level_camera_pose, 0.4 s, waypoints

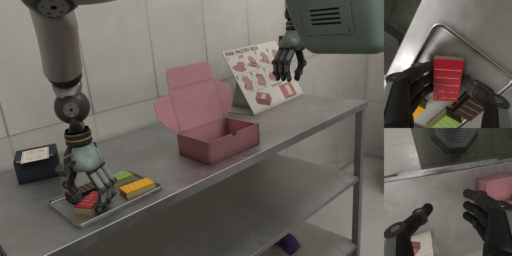R 309 217 1207, -14 98 -10, -78 -18 -60, 53, tips 0 -36 145, 23 35 147, 0 35 146, -23 34 147. L -284 393 781, 0 100 -1, -95 0 30, 47, tips 0 33 145, 23 -31 146, 0 -31 146, -23 -31 146. Base. Camera 1214, -3 29 96, 99 10 0
R577554552486598490422482440053t500500500i500500500m500500500r500500500 L429598445500600499405500530047t500500500i500500500m500500500r500500500 B500500500

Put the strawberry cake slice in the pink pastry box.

R577554552486598490422482440054i500501500 L429599445500600499404500529039t500496500i500504500m500503500r500503500 B500499500
